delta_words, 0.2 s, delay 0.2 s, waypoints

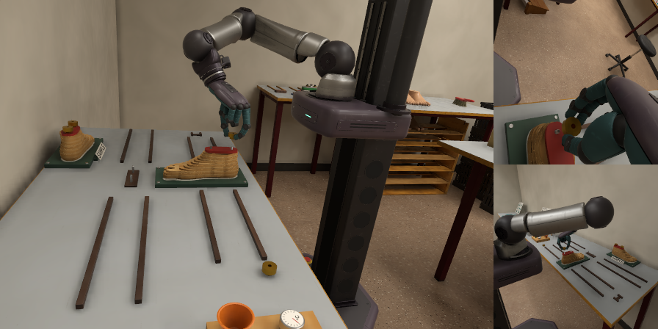R -12 245 868, 0 100 -1, 89 0 -45, 18, tips 14 29 124, 24 62 126, 6 62 125, -10 42 56, -22 41 51. Base. Camera 378, 3 35 93, 100 -10 0

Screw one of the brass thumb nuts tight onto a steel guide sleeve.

R down 7 away 2 tipaway 0 close 14t502518494i499489496m500494498r500500500l501499501 B501500500
